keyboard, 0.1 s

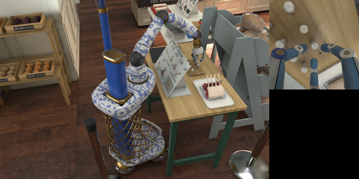R 475 1098 1564, 17 99 3, 63 -8 -77, 34, tips 0 -25 147, 22 12 147, -22 12 147. Base. Camera 1182, -3 66 75, 100 5 0

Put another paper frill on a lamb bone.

> d2 f9 x4 thumb 0 3 0 index -3 -2 0 middle 3 -1 0
